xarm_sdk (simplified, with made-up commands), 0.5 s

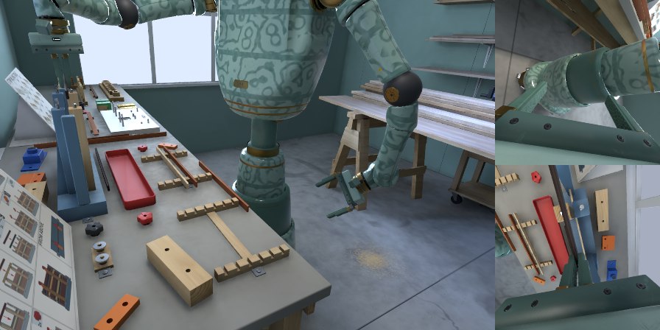R 567 -249 1120, -1 2 -100, 94 -35 -1, 5. L -7 277 738, 30 -72 -62, -45 -68 58, 110. Base. Camera 898 647 1258, -72 -58 -39, -64 77 4
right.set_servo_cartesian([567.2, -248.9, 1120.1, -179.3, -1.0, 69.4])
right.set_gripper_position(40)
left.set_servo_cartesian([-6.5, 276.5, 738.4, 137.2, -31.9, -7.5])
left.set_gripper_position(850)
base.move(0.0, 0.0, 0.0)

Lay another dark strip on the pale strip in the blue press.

right.set_servo_cartesian([573.6, -253.8, 1089.1, -179.8, -2.8, 69.5])
right.set_gripper_position(1)
left.set_servo_cartesian([-6.8, 276.3, 738.5, 137.2, -32.0, -7.5])
base.move(-0.1, -0.1, 0.0)
